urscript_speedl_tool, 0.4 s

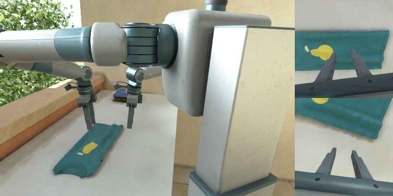R -73 448 920, -10 99 4, 2 -4 100, 46. L -263 448 893, 10 100 2, 1 -2 100, 46. Base. Camera 1339, 1 32 95, 100 -3 0

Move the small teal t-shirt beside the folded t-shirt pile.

speedl(in_tool([0.128, -0.108, 0.018, 0.02, 0.04, 0.20]), a=5) # right
rq_move(162) # right
speedl(in_tool([0.054, -0.044, 0.000, 0.05, -0.06, 0.19]), a=5) # left
rq_move(164) # left
set_base([0.000, 0.000, 0.000])
